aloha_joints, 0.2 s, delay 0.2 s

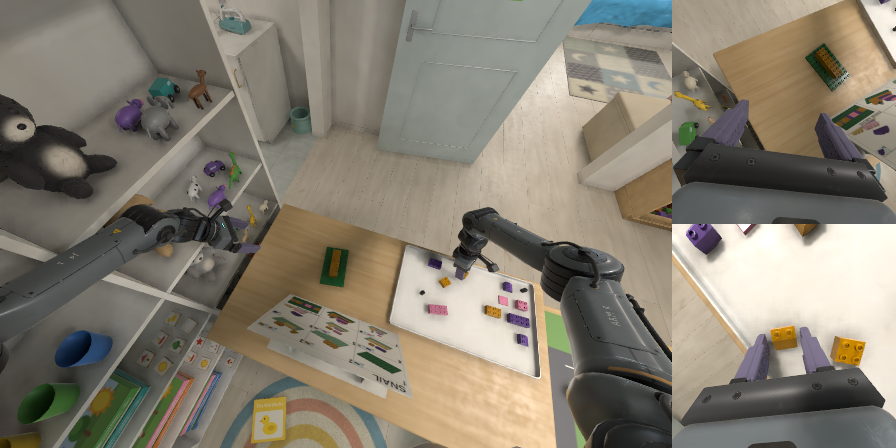R joints 53 51 -92 49 -69 -7 61, 362 -573 27, -30 -17 -94, -49 87 0, 44. L joints 90 37 -117 75 -33 25 -115, 613 173 235, 13 -54 -83, -96 -29 4, 94. Torso joints 633. Base. Camera 224 -17 889, 48 -13 -87, -26 -97 0
[1.563, 0.653, -2.047, 1.313, -0.582, 0.439, -2.000, 1.00, 0.925, 0.897, -1.610, 0.853, -1.201, -0.128, 1.056, 0.47, 0.633, 0.000, 0.000, 0.000]

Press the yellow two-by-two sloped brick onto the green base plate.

[1.563, 0.653, -2.047, 1.313, -0.582, 0.439, -2.000, 1.00, 0.925, 0.898, -1.610, 0.853, -1.201, -0.128, 1.056, 0.05, 0.633, 0.000, 0.000, 0.000]
